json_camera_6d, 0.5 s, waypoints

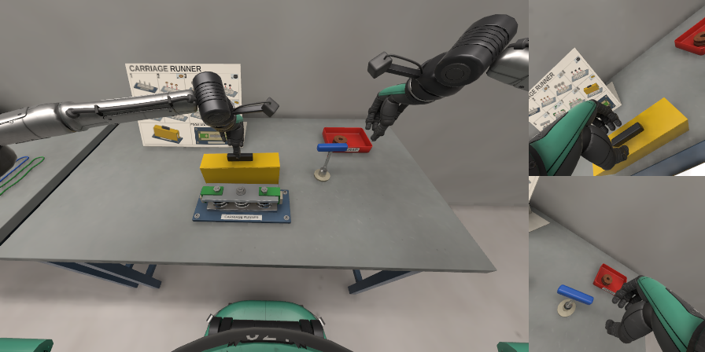R 278 -117 450, 0 65 76, 18 -75 64, 30, tips 15 25 125, 20 70 126, 4 69 125, -13 70 121, -28 71 109. L -76 -81 514, 0 66 75, 2 75 -66, 35, tips 15 -22 124, 21 -72 126, 4 -72 125, -13 -73 122, -28 -74 109. Base. Camera 1286, 0 -65 -76
{"right": {"position": [0.278, -0.117, 0.450], "rotation": [-0.984, -0.137, 0.111, 0.177, -0.750, 0.638], "gripper": 0.030, "thumb": [0.015, 0.025, 0.125], "index": [0.020, 0.070, 0.126], "middle": [0.004, 0.069, 0.125], "ring": [-0.013, 0.070, 0.121], "little": [-0.028, 0.071, 0.109]}, "left": {"position": [-0.076, -0.081, 0.514], "rotation": [1.000, -0.019, 0.011, 0.022, 0.752, -0.659], "gripper": 0.035, "thumb": [0.015, -0.022, 0.124], "index": [0.021, -0.072, 0.126], "middle": [0.004, -0.072, 0.125], "ring": [-0.013, -0.073, 0.122], "little": [-0.028, -0.074, 0.109]}, "base": [0.000, 0.000, 0.000]}

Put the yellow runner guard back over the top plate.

{"right": {"position": [0.278, -0.117, 0.449], "rotation": [-0.984, -0.137, 0.111, 0.176, -0.750, 0.638], "gripper": 0.030, "thumb": [0.015, 0.025, 0.125], "index": [0.020, 0.070, 0.126], "middle": [0.004, 0.069, 0.125], "ring": [-0.013, 0.070, 0.121], "little": [-0.028, 0.072, 0.109]}, "left": {"position": [-0.077, -0.083, 0.525], "rotation": [1.000, -0.025, 0.015, 0.029, 0.763, -0.646], "gripper": 0.036, "thumb": [0.015, -0.021, 0.124], "index": [0.021, -0.071, 0.126], "middle": [0.004, -0.072, 0.125], "ring": [-0.013, -0.073, 0.122], "little": [-0.027, -0.074, 0.109]}, "base": [0.000, 0.000, 0.000]}
